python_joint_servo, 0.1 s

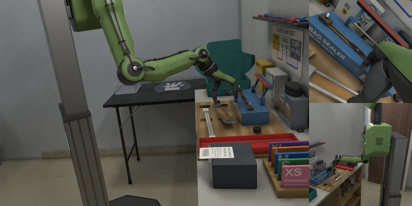R joints -1 20 98 -66 28, 473 -323 938, -4 -6 -100, 92 -40 -1, 46, tips 15 3 124, 15 85 126, 6 44 75, -10 40 66. Torso joints 905. Base. Camera -188 -1217 1317, 34 89 -31, 91 -39 -12
arm.servo_j([-0.021, 0.353, 1.718, -1.149, 0.493])
arm.gripper.move(0.046)
arm.move_thumb(0.015, 0.003, 0.124)
arm.move_index(0.015, 0.085, 0.126)
arm.move_middle(0.006, 0.044, 0.075)
arm.move_ring(-0.010, 0.040, 0.066)
torso.move(0.905)
base.move(0.000, 0.000, 0.000)

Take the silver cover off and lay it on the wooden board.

arm.servo_j([0.013, 0.356, 1.702, -1.160, 0.509])
arm.gripper.move(0.036)
arm.move_thumb(0.016, 0.015, 0.109)
arm.move_index(0.015, 0.081, 0.111)
